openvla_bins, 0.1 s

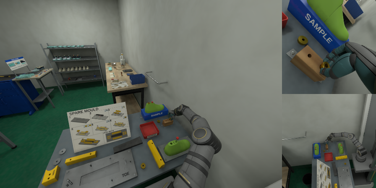R 277 229 887, 0 86 51, -33 -48 81, 14, tips 13 25 104, 18 51 106, 3 52 105. Base. Camera 722, 0 -86 -51

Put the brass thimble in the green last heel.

127 120 121 128 128 128 0 128 128 128 128 128 128 128 128 128 128 128 128
